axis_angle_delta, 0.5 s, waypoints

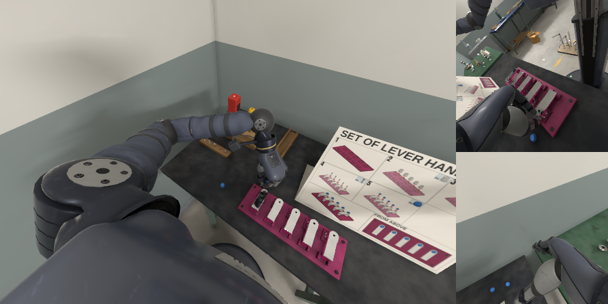R 617 -614 1127, 38 56 -73, 70 -69 -17, 96, tips 15 -12 123, 21 106 124, 4 106 125, -13 107 122, -28 104 102. L 381 79 972, -1 7 -100, 39 92 6, 0, tips 15 -34 125, 16 -56 126, 6 -44 72, -10 -41 64, -22 -39 57. Base. Head 35 52. Camera 112 42 1458, 50 35 -79, 57 -82 0

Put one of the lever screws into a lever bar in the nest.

right position: 0.0 0.1 0.1; index: 0.0 0.0 0.0; ring: 0.0 0.0 0.0
left position: -0.7 -1.9 -0.5; rotation: -0.16 0.21 -0.96 0.3; gripper: 0.0; thumb: 0.0 -0.2 0.0; index: 0.0 0.2 0.0; middle: 0.0 0.0 0.1; ring: 0.0 0.0 0.0; little: 0.0 0.0 0.0
base: 0.0 0.0 0.0
